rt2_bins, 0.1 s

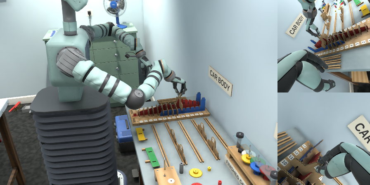R 560 -26 105, 6 2 -100, 99 10 6, 0, tips 13 33 104, 17 45 105, 4 45 105. L 407 193 137, 0 0 -100, -70 71 0, 30, tips 12 -18 105, 18 -60 106, 4 -61 105. Base. Camera 265 -1309 751, 5 90 -43, 100 -8 -5

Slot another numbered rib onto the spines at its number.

0 128 128 124 128 128 128 253 128 128 128 128 128 128 128 128 128 128 128 128 128 128 128 160 128 128 128 128 128 128 128 128 128 128 128 128
